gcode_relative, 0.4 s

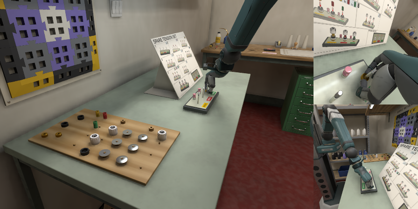R 408 -538 20, 12 5 -99, 36 -93 -1, 6, tips 18 31 106, 18 61 107, 6 43 68. Base. Camera 316 395 375, 32 -85 -42, -93 -36 0

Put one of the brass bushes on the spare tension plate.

G91 G1 X0.0 Y0.0 Z-2.3 A0.0 B0.0 C0.0 S11.5
M100 (thumb) 0.2 -4.9 1.2
M100 (index) -0.3 5.8 1.2
